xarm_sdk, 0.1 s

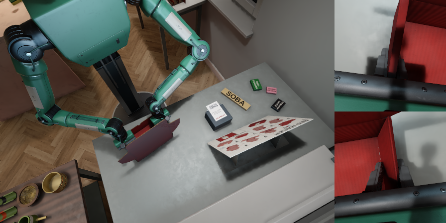R 452 -175 43, 43 -2 -90, 2 -100 3, 28. L 451 67 21, 40 2 -92, 0 -100 -2, 10. Base. Camera 839 -72 1049, -41 18 -89, 58 81 -10
right.set_servo_cartesian([452.0, -174.7, 43.4, 178.4, -25.5, 1.7])
right.set_gripper_position(213)
left.set_servo_cartesian([451.1, 66.6, 20.8, -178.6, -23.3, -0.6])
left.set_gripper_position(76)
base.move(0.0, 0.0, 0.0)

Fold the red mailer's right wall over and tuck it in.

right.set_servo_cartesian([453.9, -181.2, 26.1, 176.8, -25.6, 1.8])
right.set_gripper_position(136)
left.set_servo_cartesian([453.0, 68.5, 12.1, -177.1, -24.8, -1.0])
left.set_gripper_position(64)
base.move(0.1, 0.2, 0.0)
